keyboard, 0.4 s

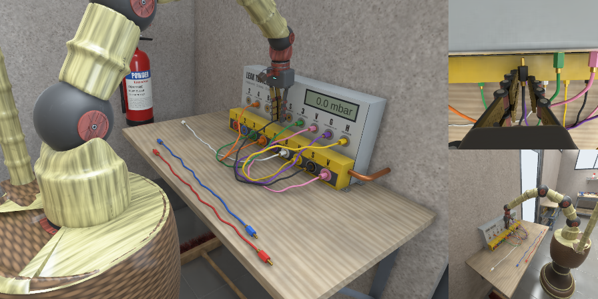R 218 373 1072, 11 99 7, 58 0 -82, 16. Base. Camera 527, 2 43 90, 100 -4 0

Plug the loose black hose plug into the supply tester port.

> d3 r1 w1 x16
